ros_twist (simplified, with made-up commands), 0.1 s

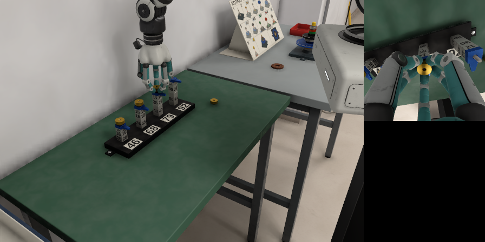R 604 -194 126, 0 0 -100, -100 3 0, 22, tips 0 -19 147, 17 -6 146, 11 15 147, -11 15 147, -18 -6 147. Base. Camera 295 741 599, 20 -83 -53, -97 -22 -2

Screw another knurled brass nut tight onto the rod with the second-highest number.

twist: {linear: {x: 0.000, y: 0.000, z: 0.000}, angular: {x: 0.00, y: 0.00, z: 0.00}}
gripper: {position: 0.007}
thumb: {thumb_x: 0.000, thumb_y: -0.025, thumb_z: 0.015}
index: {index_x: 0.029, index_y: -0.017, index_z: 0.017}
middle: {middle_x: 0.023, middle_y: 0.022, middle_z: 0.025}
ring: {ring_x: -0.017, ring_y: 0.027, ring_z: 0.020}
little: {little_x: -0.031, little_y: -0.007, little_z: 0.020}
cmd_vel: {linear: {x: 0.000, y: 0.000}, angular: {z: 0.00}}
